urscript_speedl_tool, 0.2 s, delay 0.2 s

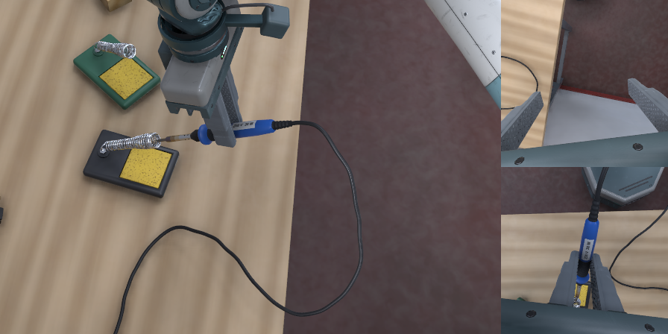R 17 735 432, 21 98 -6, -28 0 -96, 18. L -109 651 -2, 0 100 0, 25 0 -97, 128. Camera 1778, 5 89 46, 100 -6 0

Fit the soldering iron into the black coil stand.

speedl(in_tool([-0.105, 0.002, 0.051, 0.00, 0.00, 0.00]), a=5) # right
rq_move(255) # right
speedl(in_tool([0.000, 0.000, 0.000, 0.00, 0.00, 0.00]), a=5) # left
rq_move(0) # left
